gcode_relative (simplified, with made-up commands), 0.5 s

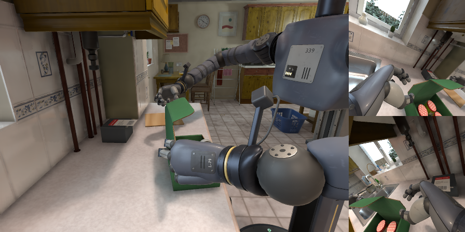R 518 -218 1097, 15 91 -38, 99 -12 9, 30, tips 15 25 124, 24 69 125, 7 69 125, -10 40 66, -21 39 60. L 569 177 1097, -12 -90 -41, -98 17 -8, 30, tips 15 -24 124, 24 -69 125, 7 -69 125, -10 -41 66, -21 -39 60. Base. Camera 680 547 1305, -22 -92 -32, -97 24 -1

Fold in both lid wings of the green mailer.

T1 G91 G1 X15.1 Y4.3 Z2.4 A2.6 B4.0 C0.7 S29.8
T2 G91 G1 X11.5 Y-7.6 Z2.6 A-2.9 B4.9 C2.4 S29.8
